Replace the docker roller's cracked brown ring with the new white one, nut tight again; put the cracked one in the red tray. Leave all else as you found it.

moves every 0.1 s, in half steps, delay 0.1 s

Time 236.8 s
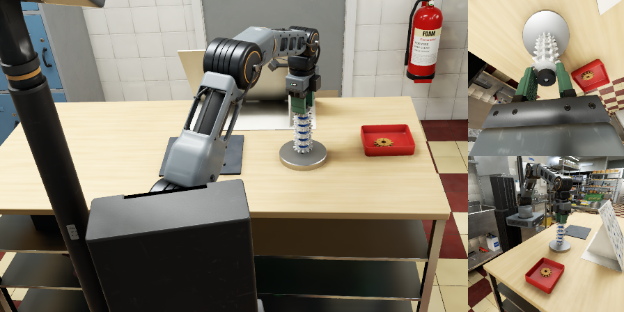C535 R530686565500600500536500593035e486614494

R500500500498378501500
R500500500498378501500
R500498500500378500500
R500498500500378500500
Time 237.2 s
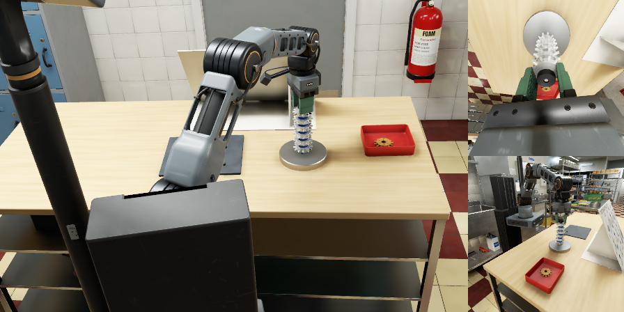C535 R530686565500600500451500587035e486614495

R500500500500378500500
R500502500498380501500
R500500500498380501500
R500500500498378501500
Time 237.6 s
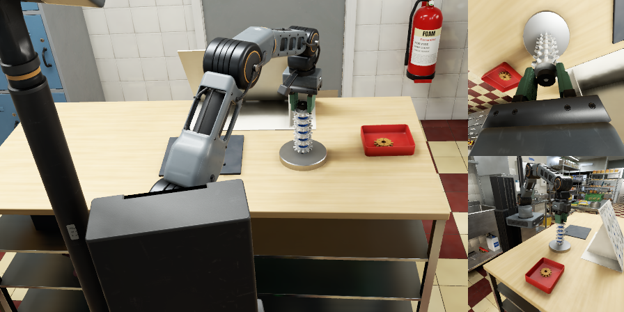C535 R530686565500600500402500519035e486614495

R500500500500378500500
R500500500500378500500
R499500498500378500500
R500500500498378501500
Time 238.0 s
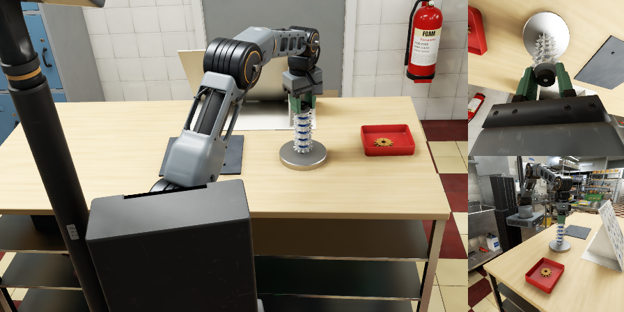C535 R530686565500600500422500437035e486614494

R500500500498378501500
R500500500500378500500
R500498500500378500500
R500498500500380500500
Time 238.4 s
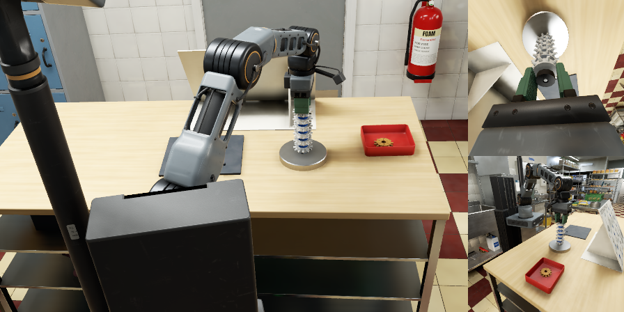C535 R530686565500600500499500400035e486614494

R500500500500406500500
R500500500500450500500
R500500500
hold
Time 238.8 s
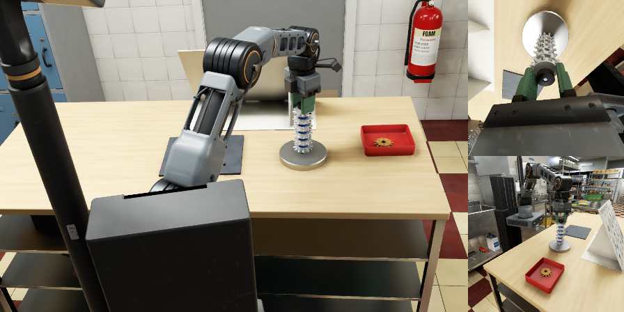C535 R530685565500600500551500414035e486614494

hold
R500500500500502500483
hold
R500500500500500500500
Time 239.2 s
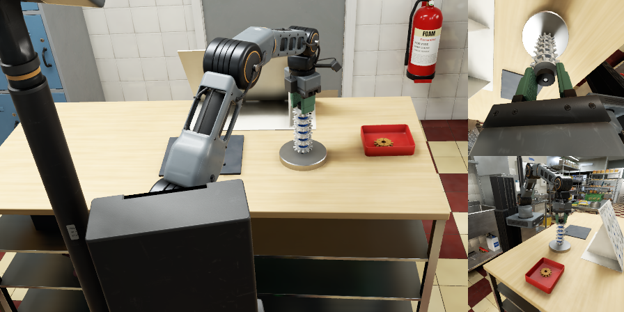C535 R530686565500600500550500414030e486614495

hold
hold
hold
R499500498500526500500
R499500498500572500500
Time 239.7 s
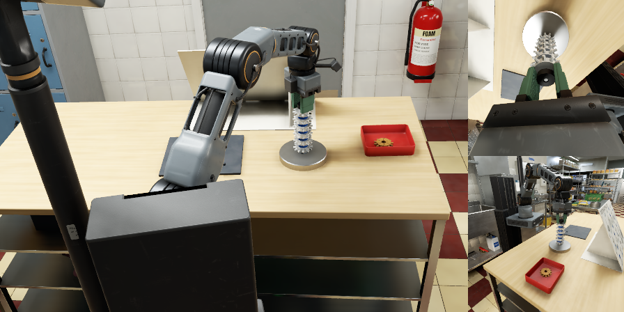C535 R530686565500600500549500413028e486614494

R499500498500608500500
R501500497500620500500
R501500497500622500500
R501500497502624499500
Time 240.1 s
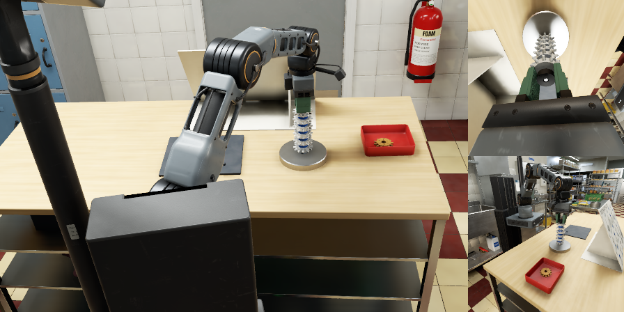C535 R530686565500600500478500403028e486614495

R501500497502624499500
R501500497502622499500
R499500498502622499500
R499500498501624497500
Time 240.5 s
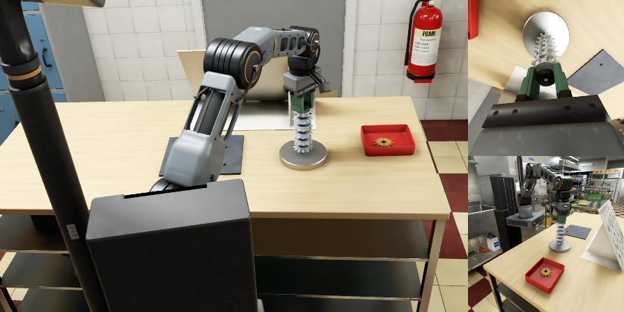C535 R530686565500600500411500454028e486614495

R499500498501624497500
R501500497501622497500
R501500497501622497500
R501500497501624497500
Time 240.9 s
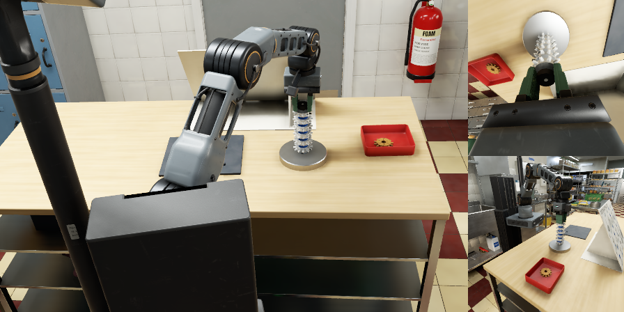C535 R530686565500600500408500539028e486614495

R499500498499624498500
R499500498499624498500
R499500498501622497500
R499500498499622498500
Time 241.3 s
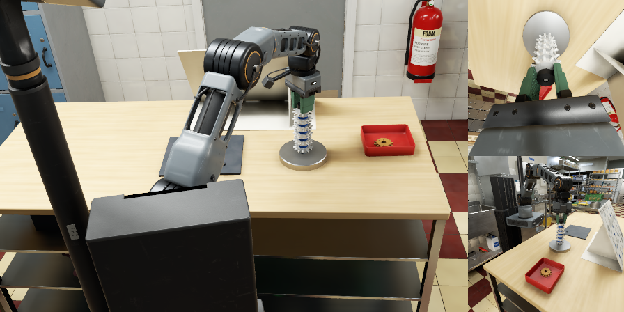C535 R530686565500600500472500596028e486614495

R499500498500622500500
R499500498500622500500
R499500498500622500500
R499500498499622498500
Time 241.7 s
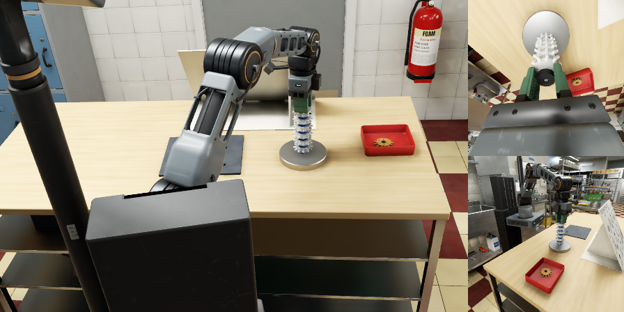C535 R530686565500600500555500583028e486614495

R499500498499622498500
R499500498502620499500
R499500498502596499500
R499500498499550498500
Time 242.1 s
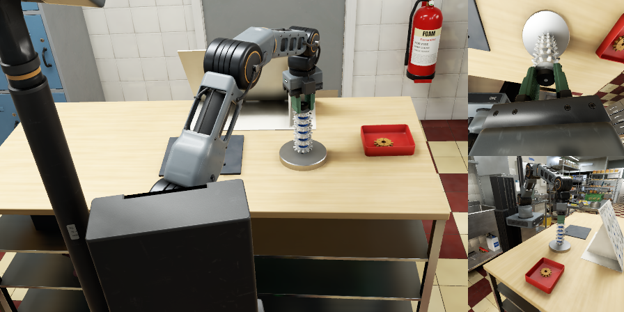C535 R530686565500600500599500513028e486614495

hold
hold
hold
R499500498499500498514
R499500498499500498508
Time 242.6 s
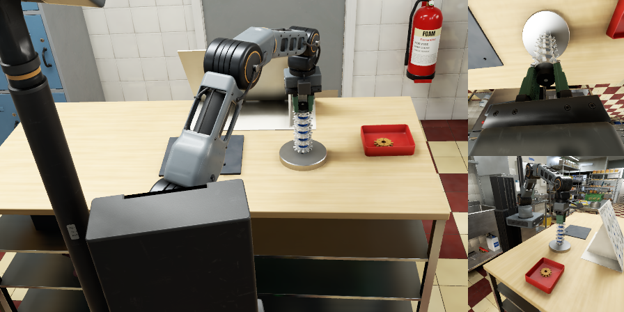C535 R530686565500600500600500500028e486614495

hold
hold
hold
R501498502500498500500
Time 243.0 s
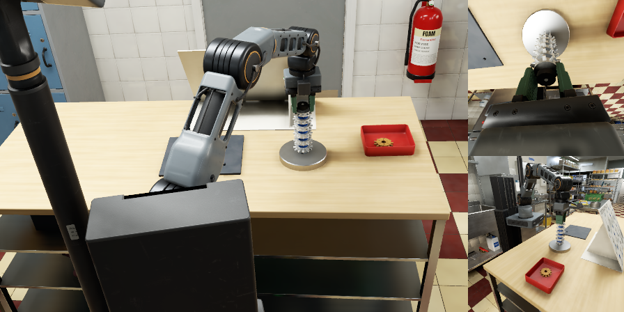C535 R529686565500600500600500500036e486614495

R501500502500472500500
R500500500500428500500
R500500500500392500500
R500498500500380500500
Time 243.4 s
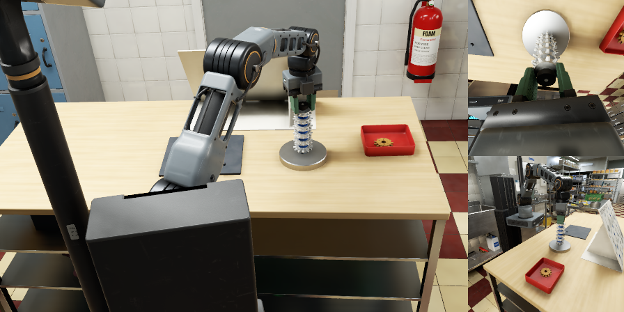C535 R529686565500600500590500543036e486614495

R500500500500378500500
R500500500498378501500
R500500500498378501500
R500500500498378501500
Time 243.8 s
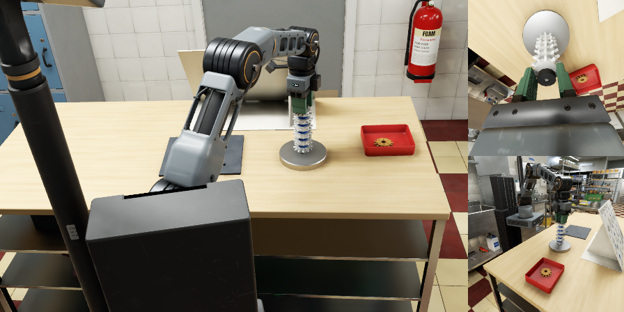C535 R530686565500600500525500597036e486614495

R500500500500378500500
R500500500500380500500
R500500500498380501500
R500500500498378501500
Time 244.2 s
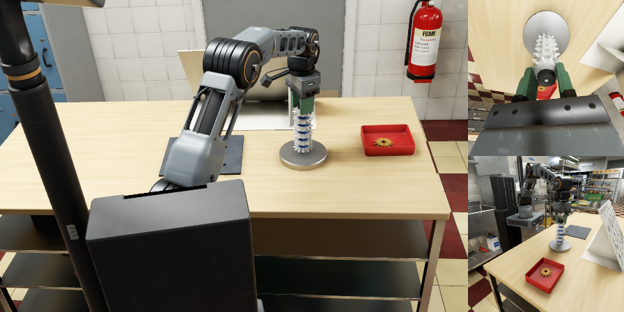C535 R530686565500600500442500582036e486614495

R500500500498378501500
R500500500500378500500
R500500500500378500500
R500500500498378501500
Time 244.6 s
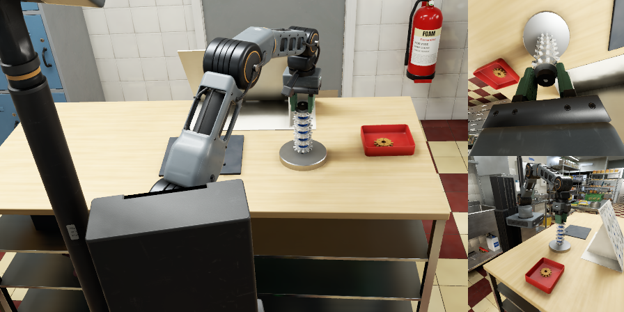C535 R530686565500600500400500508036e486614494

R500500500498378501500
R500500500498378501500
R500500500500378500500
R500500500500380500500
